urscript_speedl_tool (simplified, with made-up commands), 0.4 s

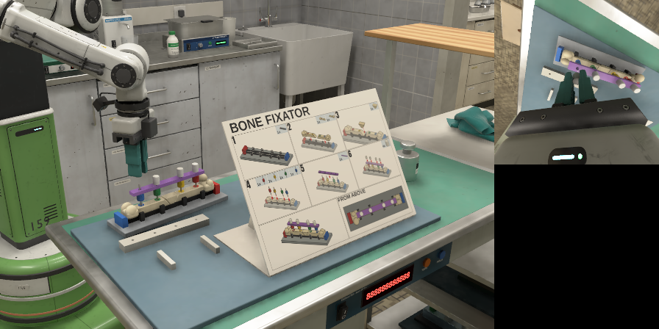R -234 457 1091, 0 100 -1, 32 1 95, 14. Base. Camera 599, 0 38 93, 100 0 0

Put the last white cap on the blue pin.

speedl(in_tool([0.003, 0.003, 0.000, 0.01, -0.01, -0.02]), a=5)
rq_move(255)
set_base([0.000, 0.000, 0.000])
